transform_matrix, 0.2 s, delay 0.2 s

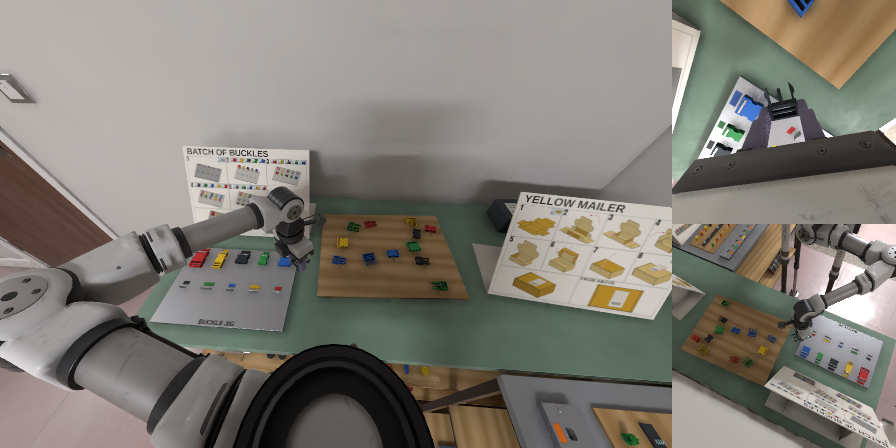R 621 104 71, 0 0 -100, -72 -69 0, 37. Base. Camera 250 -2 624, 69 -1 -73, -2 -100 0
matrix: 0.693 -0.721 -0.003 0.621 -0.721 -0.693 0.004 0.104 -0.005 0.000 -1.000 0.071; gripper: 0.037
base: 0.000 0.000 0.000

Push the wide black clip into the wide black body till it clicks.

matrix: 0.941 -0.339 -0.005 0.616 -0.338 -0.941 0.006 0.230 -0.006 -0.004 -1.000 0.059; gripper: 0.027
